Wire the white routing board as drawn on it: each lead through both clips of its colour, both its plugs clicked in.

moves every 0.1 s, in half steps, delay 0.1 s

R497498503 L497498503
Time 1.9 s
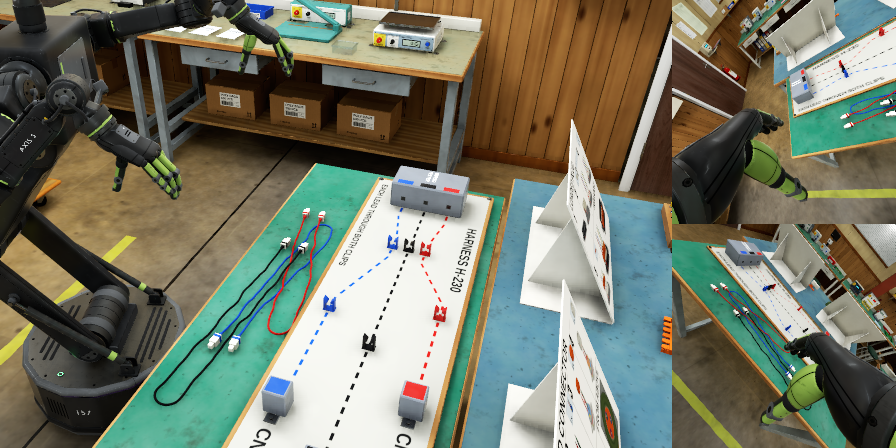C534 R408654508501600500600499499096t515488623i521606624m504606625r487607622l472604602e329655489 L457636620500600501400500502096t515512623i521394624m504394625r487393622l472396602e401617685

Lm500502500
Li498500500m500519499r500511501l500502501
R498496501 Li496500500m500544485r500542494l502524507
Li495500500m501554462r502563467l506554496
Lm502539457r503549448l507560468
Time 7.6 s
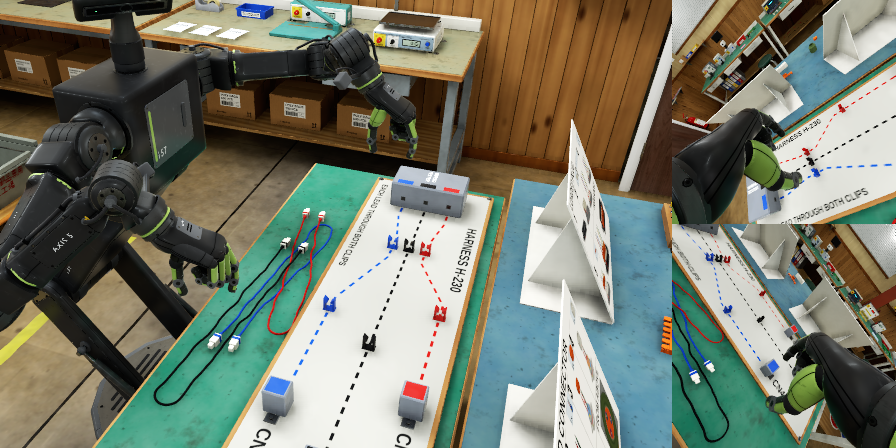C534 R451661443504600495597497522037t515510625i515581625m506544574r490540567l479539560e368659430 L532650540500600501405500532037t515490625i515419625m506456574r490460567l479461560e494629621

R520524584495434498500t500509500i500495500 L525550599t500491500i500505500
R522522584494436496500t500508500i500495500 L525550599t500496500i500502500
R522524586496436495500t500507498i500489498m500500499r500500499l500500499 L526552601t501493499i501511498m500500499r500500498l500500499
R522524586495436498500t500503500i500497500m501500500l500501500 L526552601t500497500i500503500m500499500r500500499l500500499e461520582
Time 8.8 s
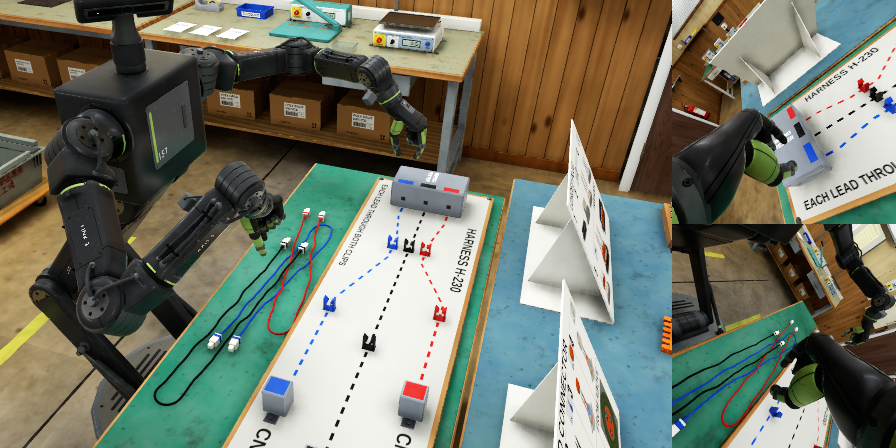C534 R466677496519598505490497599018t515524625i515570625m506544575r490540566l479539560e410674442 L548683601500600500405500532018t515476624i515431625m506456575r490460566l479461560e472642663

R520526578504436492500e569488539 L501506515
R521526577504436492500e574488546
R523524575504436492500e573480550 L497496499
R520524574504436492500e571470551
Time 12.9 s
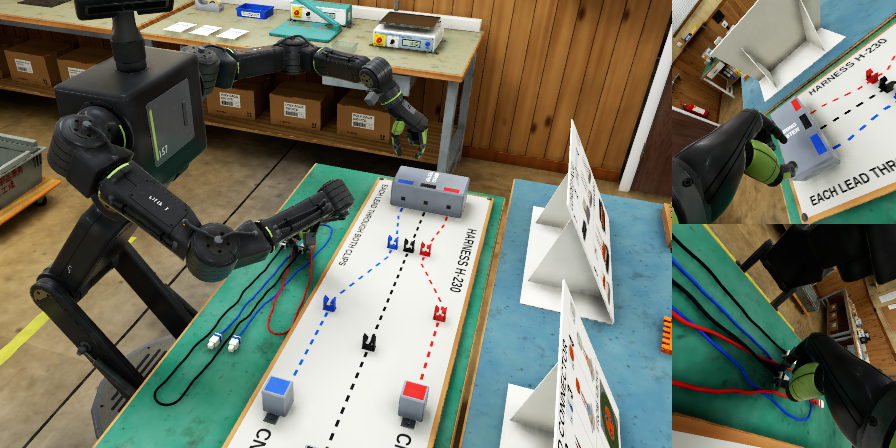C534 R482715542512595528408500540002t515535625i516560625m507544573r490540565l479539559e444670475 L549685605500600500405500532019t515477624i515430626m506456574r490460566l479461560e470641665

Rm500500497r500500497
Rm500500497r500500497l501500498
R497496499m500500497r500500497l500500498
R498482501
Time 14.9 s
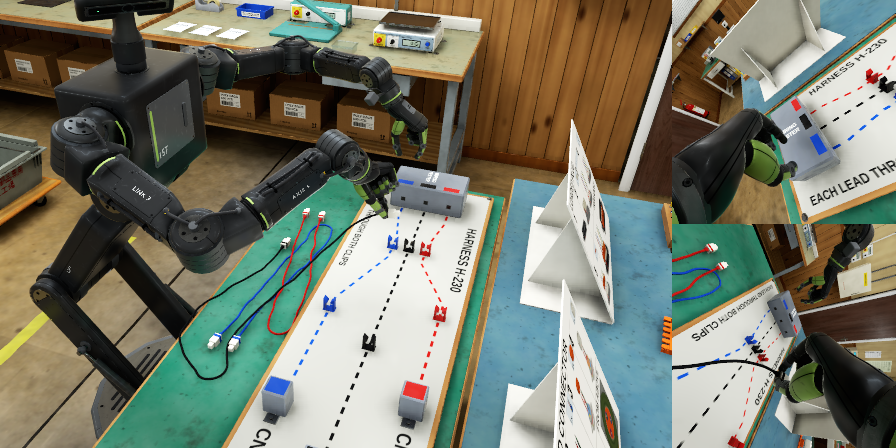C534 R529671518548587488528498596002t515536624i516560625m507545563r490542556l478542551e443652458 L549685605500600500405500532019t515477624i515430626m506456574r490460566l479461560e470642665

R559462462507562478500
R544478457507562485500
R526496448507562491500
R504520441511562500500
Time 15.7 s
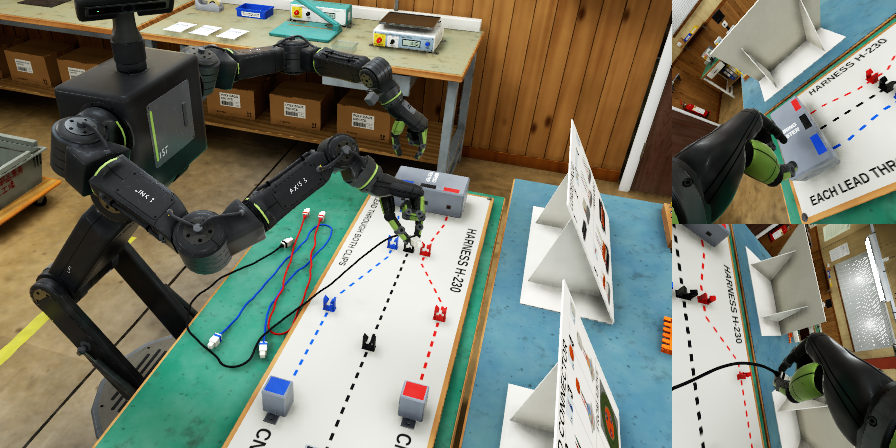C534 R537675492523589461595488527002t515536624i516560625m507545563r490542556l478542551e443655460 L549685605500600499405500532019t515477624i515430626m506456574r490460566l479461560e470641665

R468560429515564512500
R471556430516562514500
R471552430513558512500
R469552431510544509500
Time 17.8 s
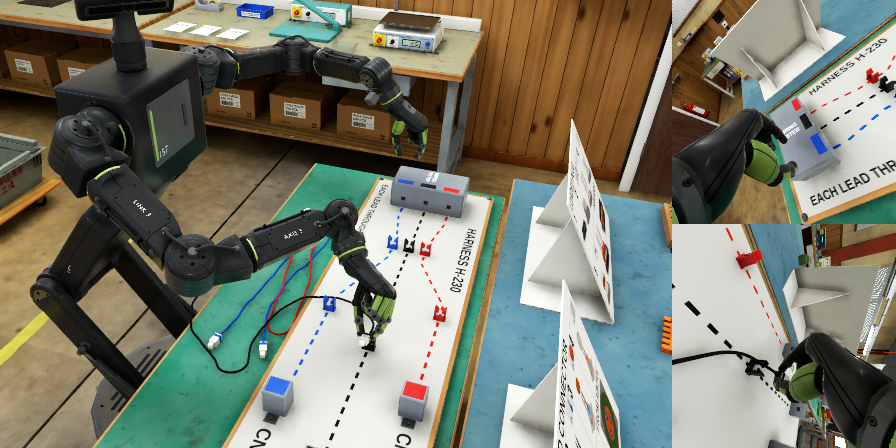C534 R517704460476575438592496460002t515536624i516560625m507545563r490542556l478542551e440666463 L549685605500600499405500532019t515477624i515430626m506456574r490460566l479461560e470641665

R494526494
R491524488506500498500
R491518480514500493500
R488508472524498489500
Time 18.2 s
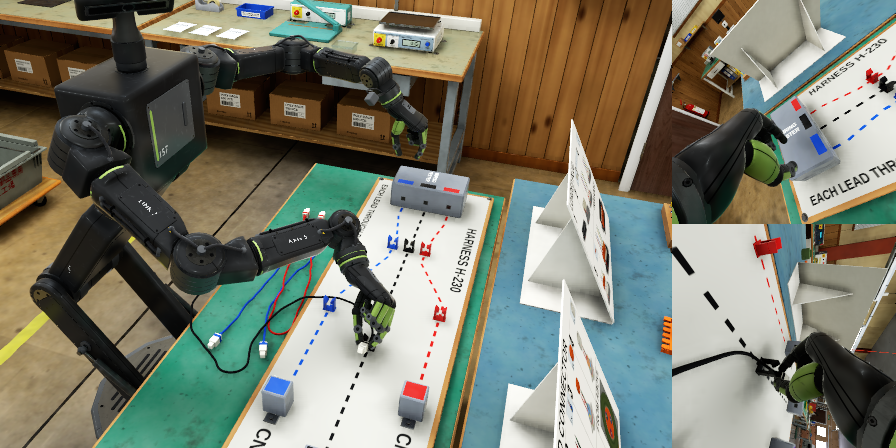C534 R516710458475573437591495459002t515536624i516560625m507545563r490542556l478542551e437669462 L549685605500600500405500532019t515477624i515430626m506456574r490460566l479461560e470641665

R485498465533496486500e457496445
R483494457541494483500
R481494452541494483500
R481494435528494488500
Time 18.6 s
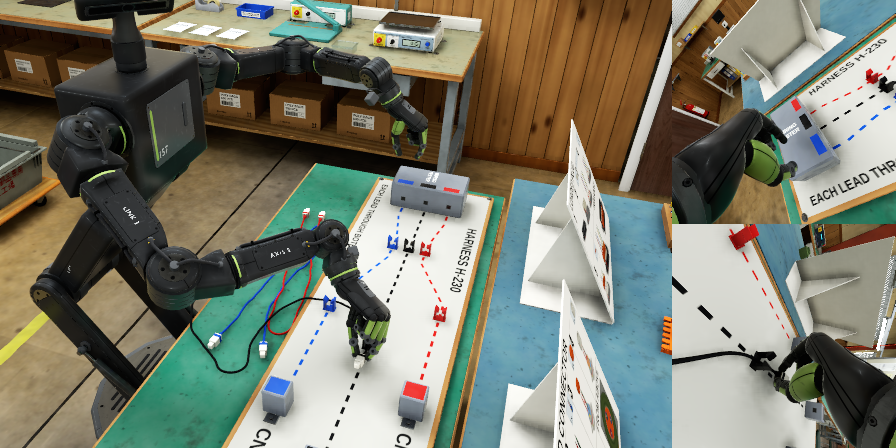C534 R514711451486589457592495461002t515536624i516560625m507545563r490542556l478542551e425668449 L549685605500600499405500532019t515477624i515430626m506456574r490460566l479461560e470641665

R482494419512494493500
R482492409506496498500
R483492404502496499500
R485486405500496500500
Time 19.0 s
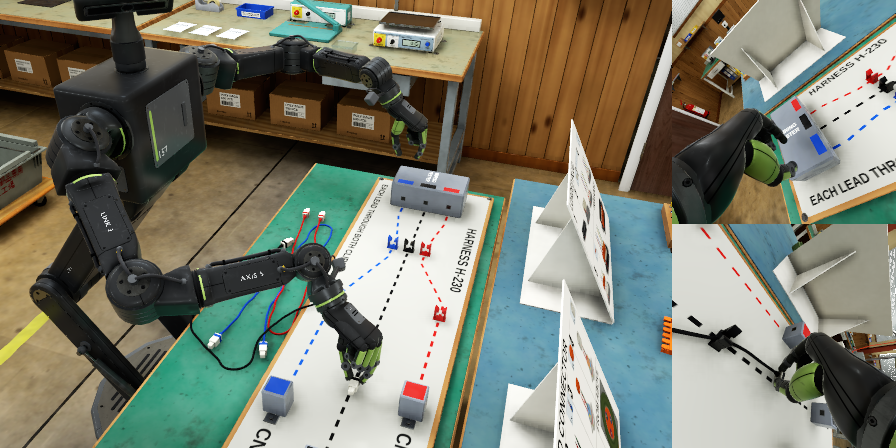C534 R511710436491594466593495463002t515536624i516560625m507545563r490542556l478542551e418667442 L549685605500600499405500532019t515477624i515430626m506456574r490460566l479461560e470641665

R485480410500496500500
R485472416e484472478
R486468424
R490472442
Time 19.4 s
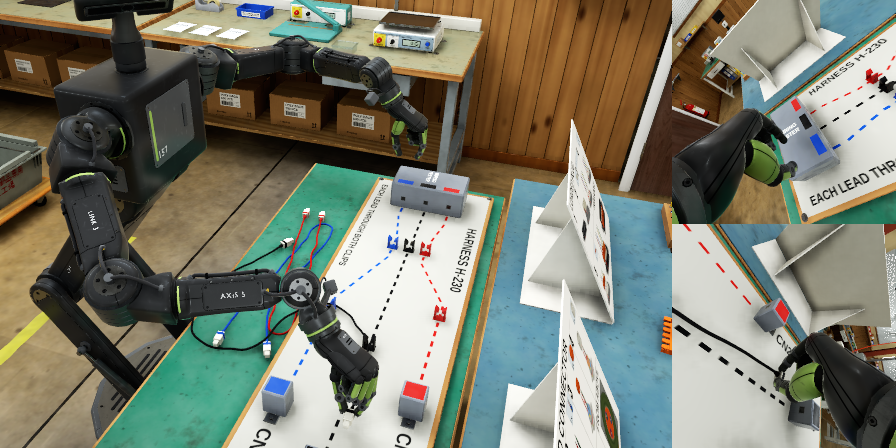C534 R508706416492594466594495466002t515536624i516560625m507545563r490542556l478542551e412662437 L549685605500600500405500532019t515477624i515430626m506456574r490460566l479461560e470642665

R493482462
R496490482
hold
hold
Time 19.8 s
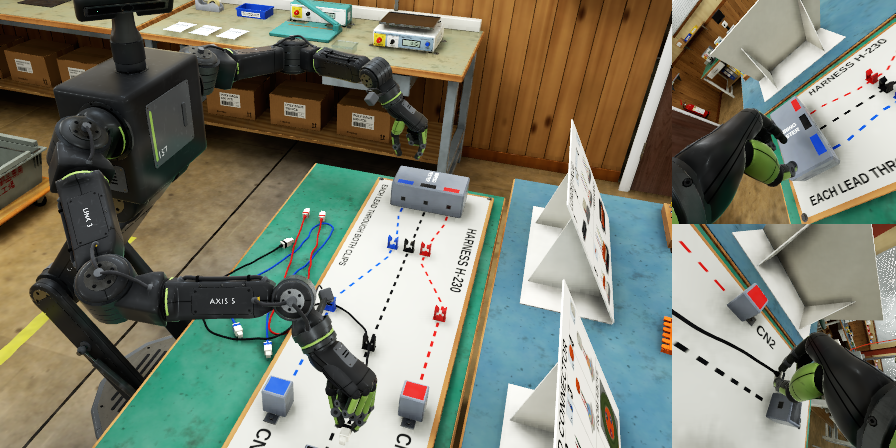C534 R507702407492594466594495466002t515536624i516560625m507545563r490542556l478542551e411659435 L549685605500600500405500532019t515477624i515430626m506456574r490460566l479461560e470642665

hold
hold
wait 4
Rt503518494r499501500
hold
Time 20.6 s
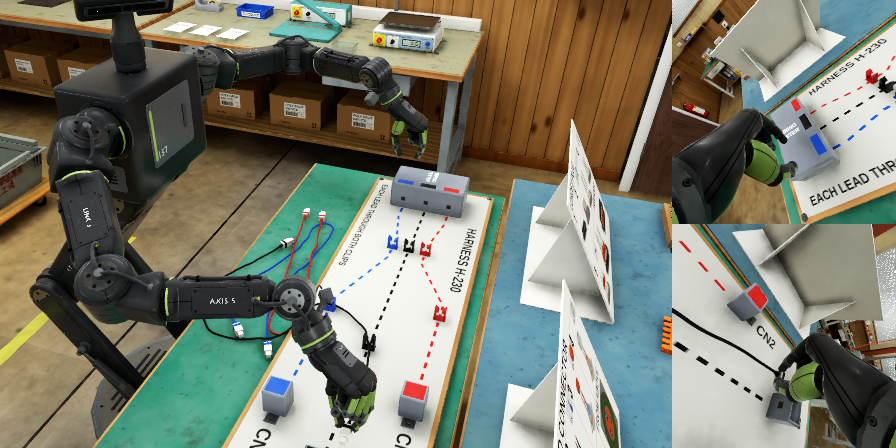C534 R507702407492594466594495466002t515536624i516560625m507545563r490542556l478542551e411659435 L549685605500600500405500532019t515477624i515430626m506456574r490460566l479461560e470642665

hold
R490504502
R478510499500502500500
R469516496
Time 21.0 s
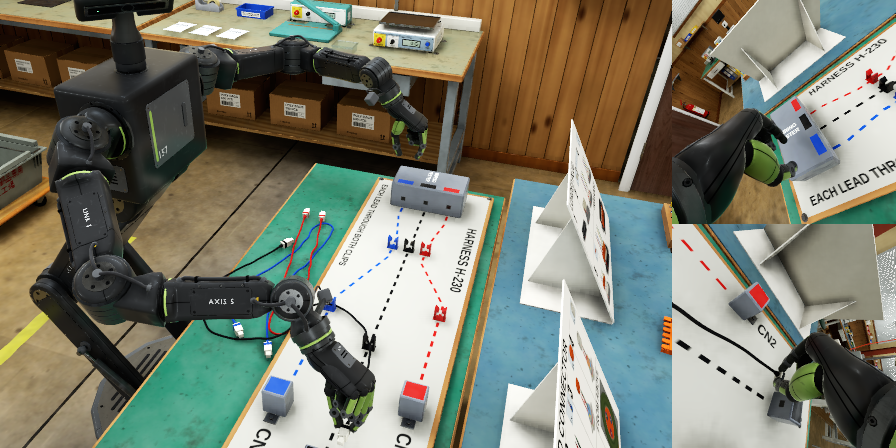C534 R506703407492594466594495466002t515535624i516560625m507545563r490543556l478542551e411659435 L549685605500600500405500532019t515477624i515430626m506456574r490460566l479461560e470642665

R467518497498502501500
R471516498
R480510497
R489504500
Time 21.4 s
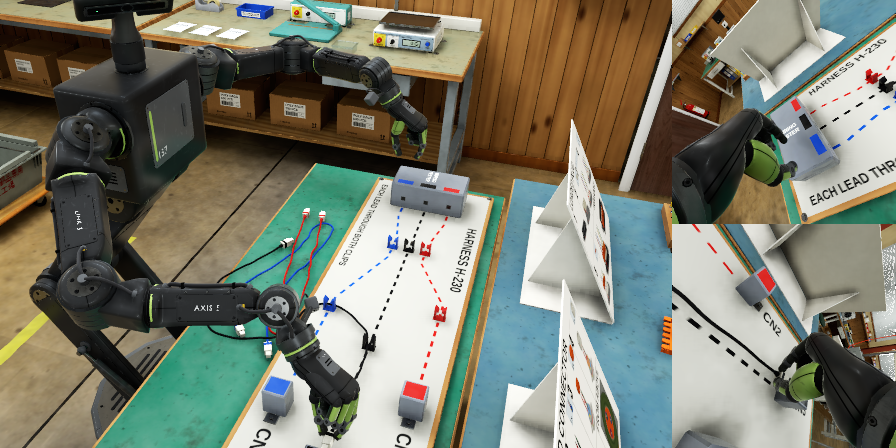C534 R499707406491593465593495465002t516535624i516560625m507545563r490543556l478542551e404661433 L549685605500600500405500532019t515477624i515430626m506456574r490460566l479461560e470642665

hold
R498498501
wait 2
R497498497499500504500
R497498492500498506500
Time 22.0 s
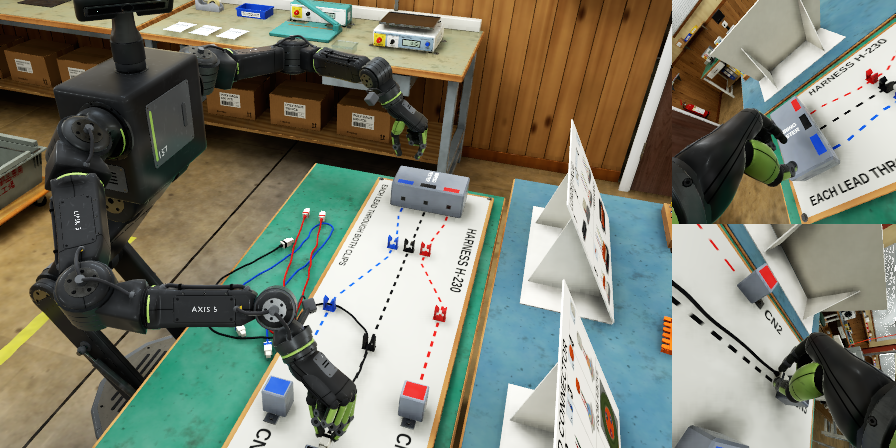C534 R499707406491593465593495465002t516535624i516560625m507545563r490543556l478542551e404661433 L549685605500600500405500532019t515477624i515430626m506456574r490460566l479461560e470642665

R497498491
R495498491
R492498490
R492498490
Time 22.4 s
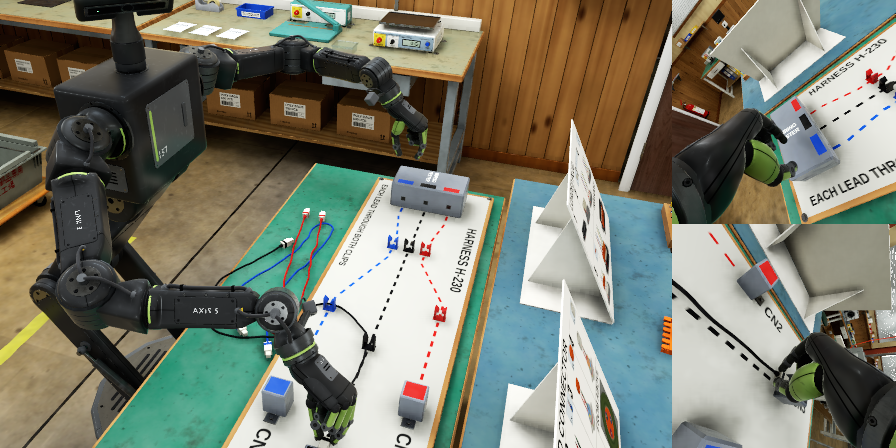C534 R499708405489593465594498466002t516535624i516560625m507545563r490543556l478542551e404660433 L549685605500600500405500532019t515477624i515430626m506456574r490460566l479461560e470642665

R491500486
R488502483
hold
hold
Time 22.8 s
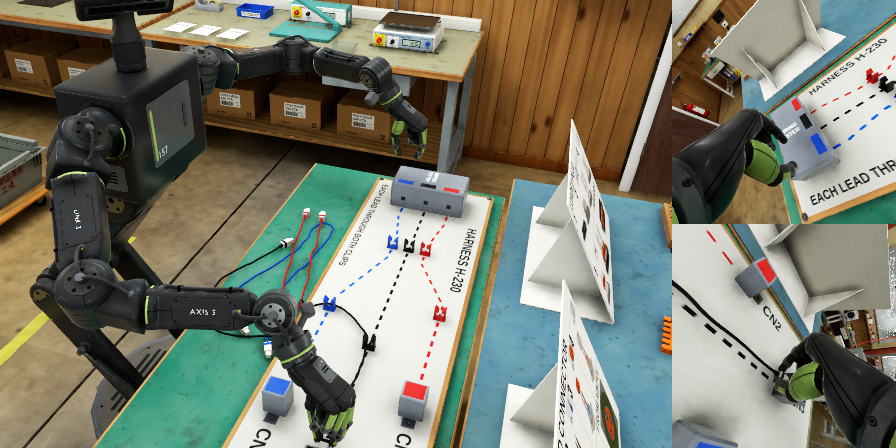C534 R498707404490593465594498466002t517535624i516560625m507545563r490543556l478542551e404660433 L549685605500600499405500532019t515477624i515430626m506456574r490460566l479461560e470642665

hold
R486502486t501527488i504474488m500500501
R482502481t502535482i506467482
R480504475t503535482i506466482
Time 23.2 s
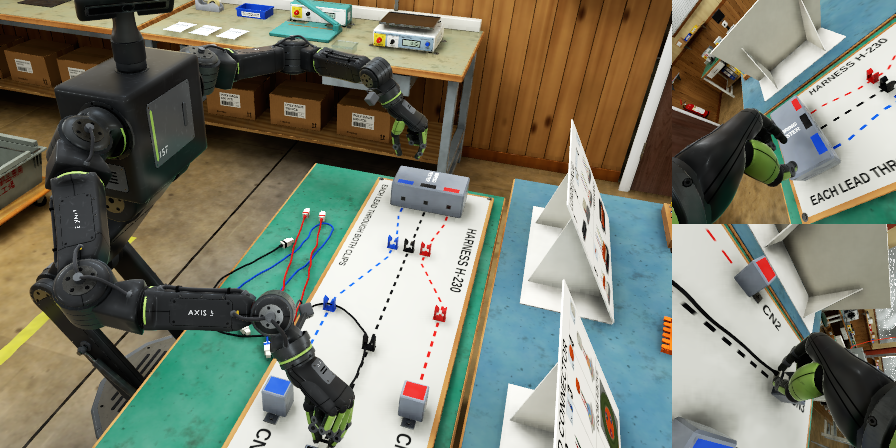C534 R498707403490593465594497466001t517536624i517560625m507545563r490543556l478542551e403660432 L549685605500600499405500532019t515477624i515430626m506456574r490460566l479461560e470642665

R480504473i505466481m500500499
R481502471
R484502472
R483504476
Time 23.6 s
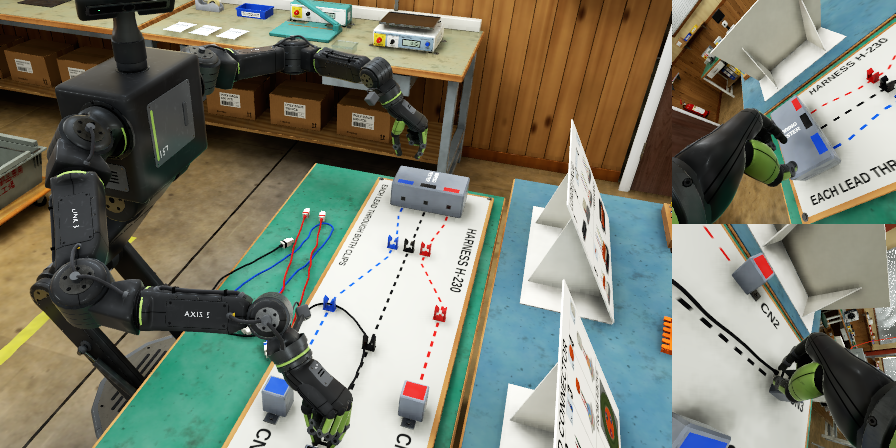C534 R497707402491593465594497467001t518537624i517560625m507545563r490543556l478542551e402659432 L549685605500600499405500532019t515477624i515430626m506456574r490460566l479461560e470642665

R482506479
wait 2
R481506477t501533483i506465481
hold
Rt502534482
hold
R482506481 L494496496502500499500
R491500493 L483498487503502497500
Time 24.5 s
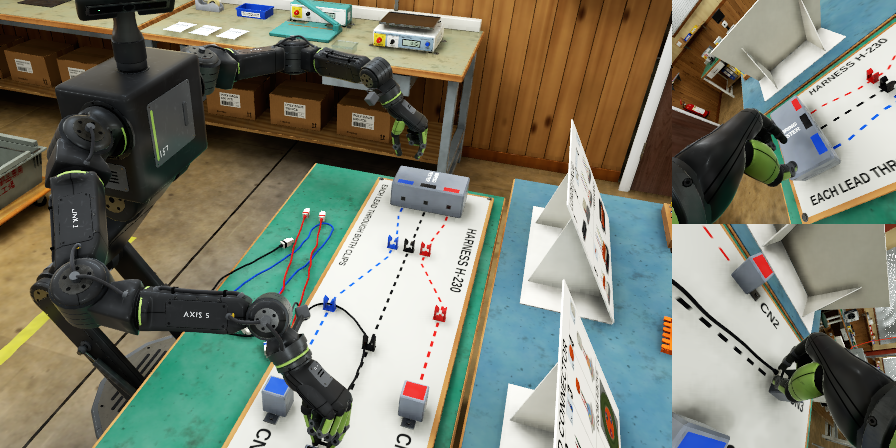C534 R497707402491593466594497467000t518537624i517560625m507545562r490543556l478542551e402659432 L549685605500600500405500532019t515477624i515430626m506456574r490460566l479461560e470642665

R498496505 L468500475507506495500
R499496509 L447502464511510494500
R500496511t502526488i504472487 L427504452514512493500
Rt501509497i501490497 L411508443516516492500
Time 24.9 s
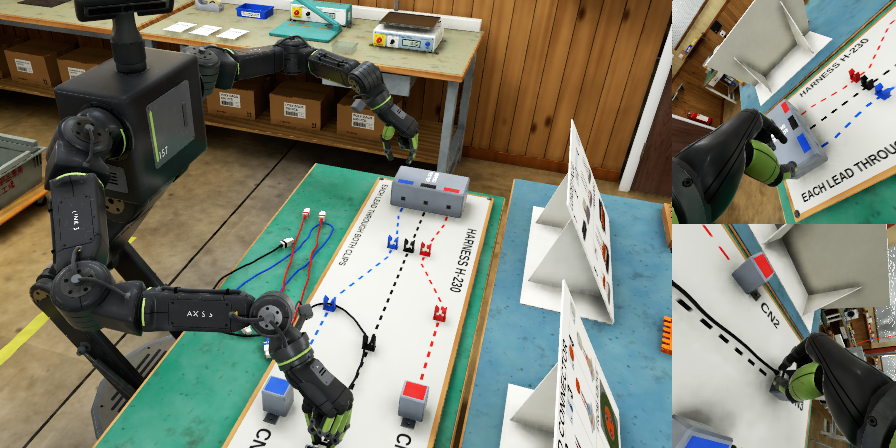C534 R497707402489593465594498465000t516537624i516560625m507545562r490543556l478542551e403660432 L541686598504600506407501538019t515477624i515430626m506456574r490460566l479461560e469642665

Rt501499500i499501500 L402510433518518491500
R499496504t501497500i499503500 L398512428520518491500e528510471
R499496503t501495500i500504500 L400512428520520491500
Rt500486500i500509499m500499505r500499502l500498504 L400510428519520489500
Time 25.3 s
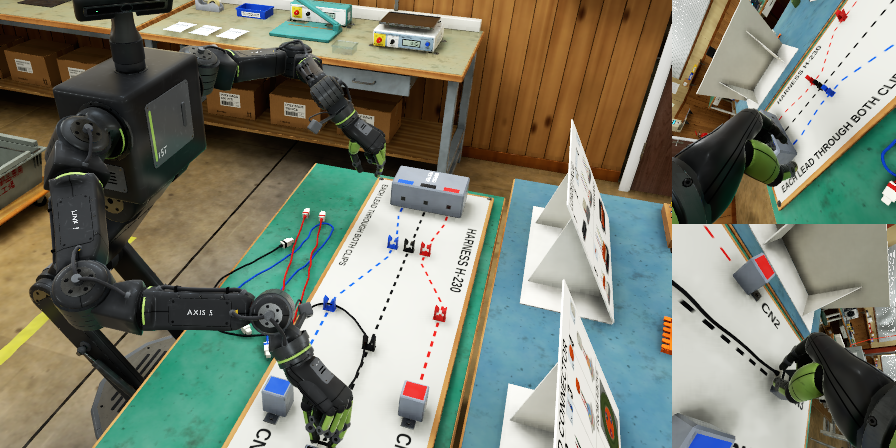C534 R497707403489593465594498465005t517535624i516564626m507545562r490543556l478542551e403660432 L519688584512597519414501550019t515477624i515430626m506456574r490460566l479461560e472644662

R499494503t499489500m500499506r500498506l500499503 L396514429519518489500
R500480506i500503500m499500507r500499504l501498505 L396512429517518488500
R504464511m499500506l501500503 L396512429517520488500e554534389
R504440518i499499500m500500505r500500502l500500503 L399516432519520487500e548536368
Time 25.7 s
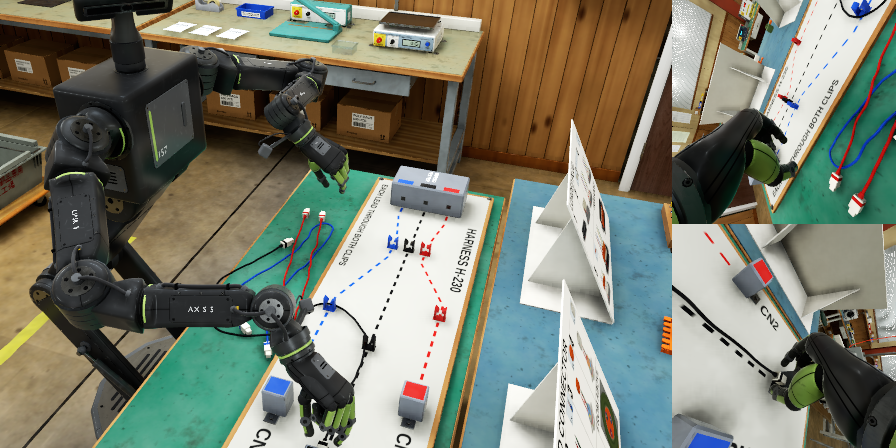C534 R498704404489593465594498466019t516523624i516571625m506544570r490541561l478540556e403659432 L497691568525592529422501563019t515477624i515430626m506456574r490460566l479461560e482650647

R502422523502500499500t499500501l500500502 L404518435518518485500e540534356
R486420537516500496500m500500502r500500502 L414526444513514489500e529506362
R468434554529498492500r500500502l501500501 L427532452509510495500e527464373
R457454564538496488500r500500502l501500501e448480480 L444542463e514464397
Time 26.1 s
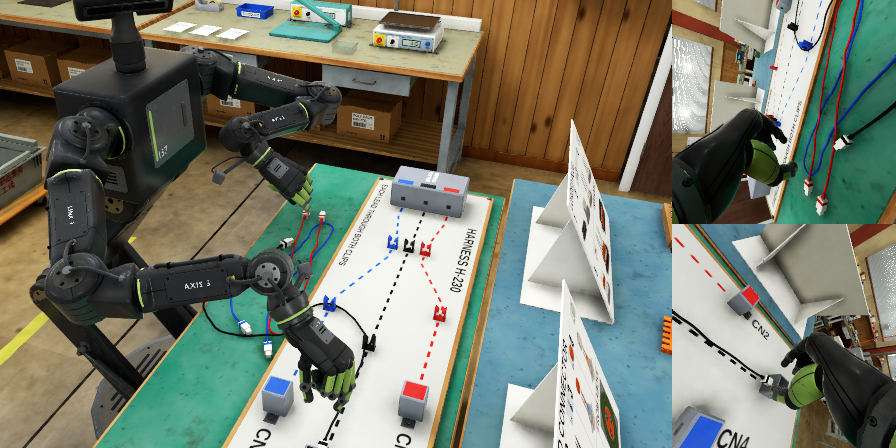C534 R496689411492596472594498466019t515523625i515571625m506544574r490541563l478540558e403655431 L478696555538585536431501572019t515477624i515430626m506456574r490460566l479461560e491656617

R453476566541498490500i500499500r500500502 L456550473e500492423
R463484551531498493500l500499501 L469542484e495506451
R478492533521498494500r500499501 L481528490e494510470
R490494519 L492514496
